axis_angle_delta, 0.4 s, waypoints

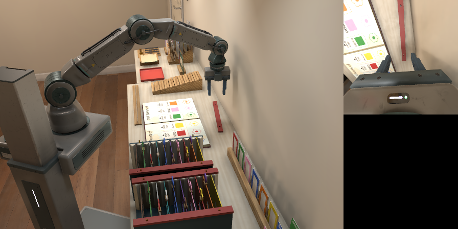R 484 -516 158, 0 0 -100, 33 -94 0, 56. Base. Camera -811 -805 847, 79 32 -52, 34 -94 -5

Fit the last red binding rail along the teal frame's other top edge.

position: 0.0 -0.2 -14.5
base: 0.0 0.0 0.0
